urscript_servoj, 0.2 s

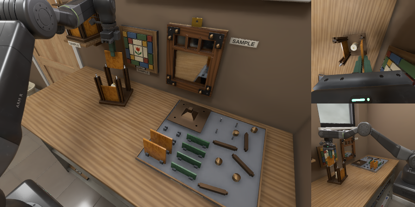R joints -24 66 21 3 93 -84, 757 251 250, -1 5 -100, 95 31 0, 5. Torso joints 521. Base. Camera 186 -351 596, 64 40 -66, 51 -86 -3
servoj([-0.4161, 1.1433, 0.3627, 0.0560, 1.6232, -1.4640])
rq_move(243)
set_torso([0.521])
set_base([0.000, 0.000, 0.0000])

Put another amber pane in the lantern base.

servoj([-0.4203, 1.1461, 0.3642, 0.0469, 1.6202, -1.4606])
rq_move(255)
